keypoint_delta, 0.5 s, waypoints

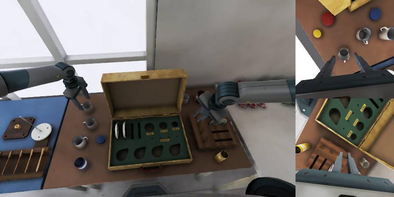R 265 650 367, -10 98 17, -49 -20 85, 18. L -392 712 506, 0 100 0, -22 0 -97, 76. Base. Head -5 53. Camera 803, 0 80 60, 100 0 0

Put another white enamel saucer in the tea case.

R637512510506500501536500511 L500500500 B500500500
